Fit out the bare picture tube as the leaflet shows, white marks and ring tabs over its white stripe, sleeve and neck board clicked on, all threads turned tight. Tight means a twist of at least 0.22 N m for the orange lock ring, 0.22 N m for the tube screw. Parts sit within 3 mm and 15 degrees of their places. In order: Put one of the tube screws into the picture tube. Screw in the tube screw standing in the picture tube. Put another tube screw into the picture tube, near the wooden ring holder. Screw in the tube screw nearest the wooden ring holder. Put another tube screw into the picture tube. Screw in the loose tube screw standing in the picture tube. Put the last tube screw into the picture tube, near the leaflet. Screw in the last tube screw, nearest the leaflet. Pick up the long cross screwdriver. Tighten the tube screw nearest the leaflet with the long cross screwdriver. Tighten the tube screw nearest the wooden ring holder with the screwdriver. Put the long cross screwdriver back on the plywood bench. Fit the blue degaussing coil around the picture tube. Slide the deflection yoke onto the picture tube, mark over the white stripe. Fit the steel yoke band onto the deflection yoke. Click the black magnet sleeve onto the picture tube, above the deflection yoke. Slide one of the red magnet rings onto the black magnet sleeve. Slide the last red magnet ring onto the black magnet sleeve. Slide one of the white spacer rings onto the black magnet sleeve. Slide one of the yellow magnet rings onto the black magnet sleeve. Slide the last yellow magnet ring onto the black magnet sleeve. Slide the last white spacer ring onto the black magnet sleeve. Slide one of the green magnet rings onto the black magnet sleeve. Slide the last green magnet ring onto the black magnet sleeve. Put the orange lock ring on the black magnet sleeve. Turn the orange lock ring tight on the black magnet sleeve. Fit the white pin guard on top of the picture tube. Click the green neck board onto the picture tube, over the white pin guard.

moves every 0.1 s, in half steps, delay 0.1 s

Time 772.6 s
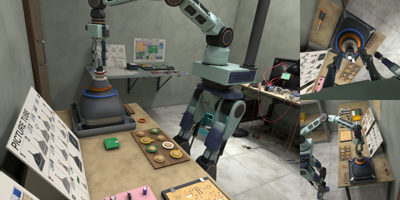C520 R437542495500600500536500593060e524458487

R578526466500496500500
R586548459
R583550457501496498495e558476458
R580554453501496498500
R576556449501496498500
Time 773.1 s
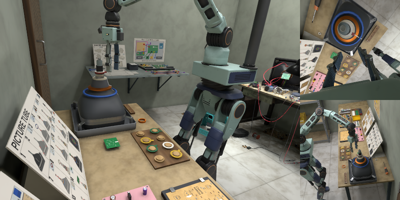C520 R457547486499600499533501594059e539447477

R572558447501496498500
R571558444500496500500
R565558443500496500500
R564562441e531512462
R560564439501496498500e527520460
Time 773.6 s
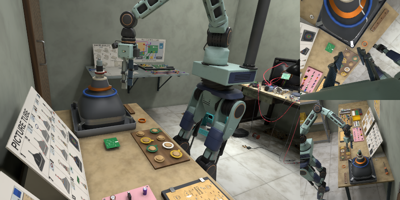C520 R477563471499600500529500596055e551445469

R557564437e525522464
R553566435500496500500
R550568433
R547570434500496500500
R542572436
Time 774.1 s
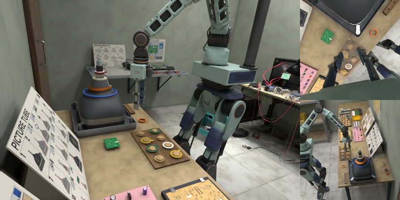C520 R493582454500600500526500596055e557452458

R532574442497496501500
R527574451e500550469
R516558468498498499500
R509540482500498500500
R501520494
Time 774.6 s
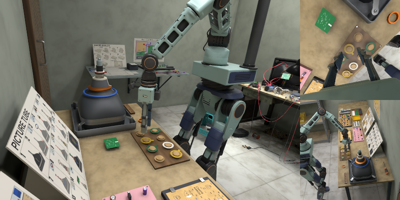C520 R502601440500600501523499597055e558465449

hold
R500500500
hold
R500502500
R502516501
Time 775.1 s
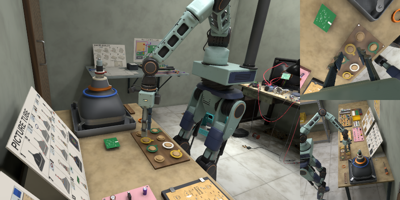C520 R502604439500600500523500597055e558467448

R502530501
R499538502
R499538502
R502532501
R501524498
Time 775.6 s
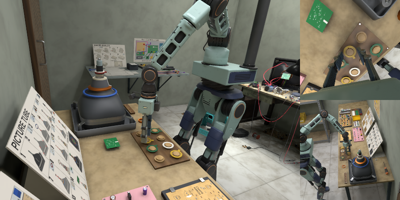C520 R502612439500600500523499597055e555472447

hold
R500504500
R500500500
R500500500500500500482
hold
